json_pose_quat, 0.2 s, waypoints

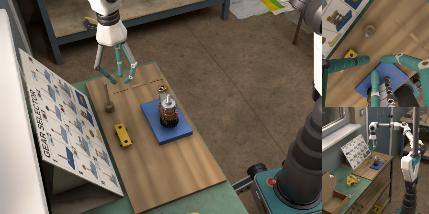R 634 -181 160, -2 2 -100, -94 -34 1, 23, tips 0 -18 199, 16 9 199, -16 9 199. Base. Camera 675 654 911, -13 -67 -73, -97 23 -4
{"arm": {"position": [0.634, -0.181, 0.160], "rotation": [0.004, -0.817, 0.576, 0.015], "gripper": 0.023, "thumb": [0.000, -0.018, 0.199], "index": [0.016, 0.009, 0.199], "middle": [-0.016, 0.009, 0.199]}, "base": [0.000, 0.000, 0.000]}

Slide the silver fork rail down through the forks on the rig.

{"arm": {"position": [0.676, -0.199, 0.167], "rotation": [0.000, -0.814, 0.581, 0.001], "index": [0.015, 0.008, 0.199]}}
